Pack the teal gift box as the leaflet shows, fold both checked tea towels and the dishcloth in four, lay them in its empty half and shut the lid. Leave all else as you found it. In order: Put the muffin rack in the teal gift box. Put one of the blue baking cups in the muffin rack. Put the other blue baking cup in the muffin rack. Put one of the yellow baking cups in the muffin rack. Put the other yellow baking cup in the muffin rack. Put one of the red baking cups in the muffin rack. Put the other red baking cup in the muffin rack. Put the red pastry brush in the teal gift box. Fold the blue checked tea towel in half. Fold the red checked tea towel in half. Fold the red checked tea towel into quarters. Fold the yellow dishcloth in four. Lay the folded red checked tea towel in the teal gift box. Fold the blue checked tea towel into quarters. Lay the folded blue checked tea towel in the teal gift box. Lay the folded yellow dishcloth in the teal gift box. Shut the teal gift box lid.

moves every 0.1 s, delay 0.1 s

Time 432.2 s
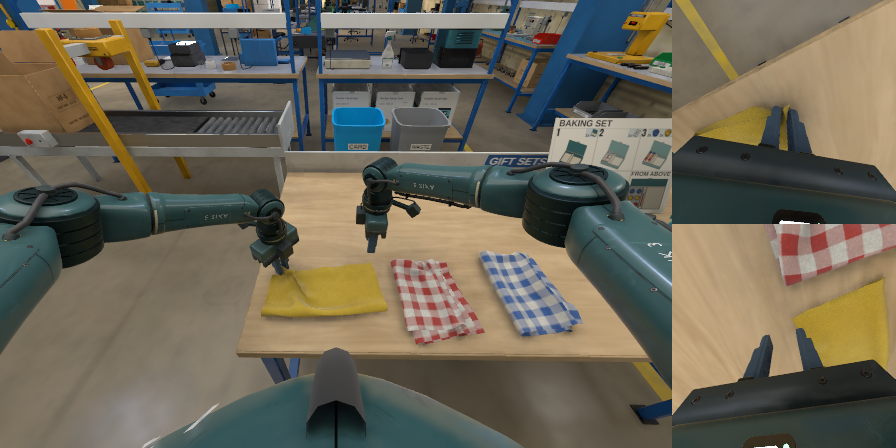C543 R521631362500600500497500400033e570553310 L461643350500600499563500578009e412557303 E500543

hold
L500501501501500500495
L500502501501500500495
L500501500500500500500
hold
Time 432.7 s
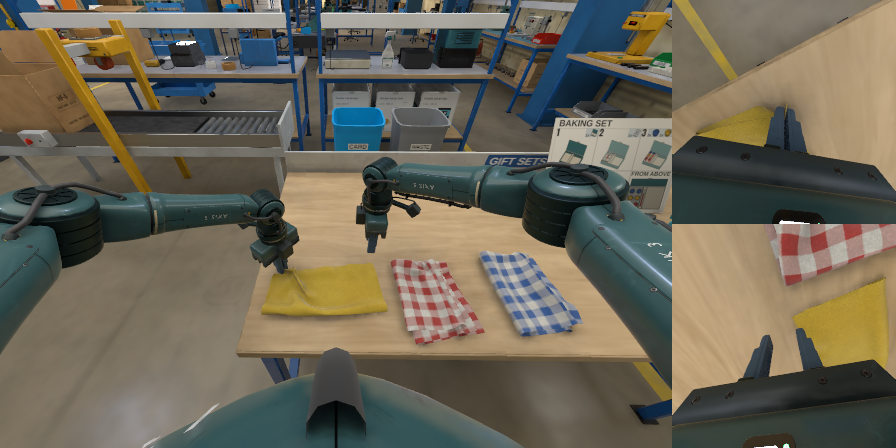C543 R521631362500600500497500400033e570553310 L461643351500600500563500578003e412557303 E500543

hold
hold
hold
L500502500
hold
L500501500
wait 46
L499496500
L499491499
L498487498
L496485496
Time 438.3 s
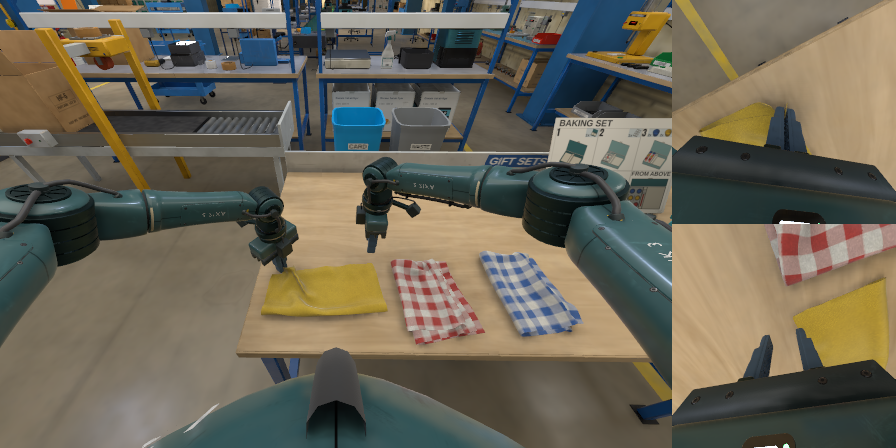C543 R521631362500600500497500400033e570553310 L461640350500600500563500578003e410555302 E500543

L495484494
L494485492
L492488488
L492489485
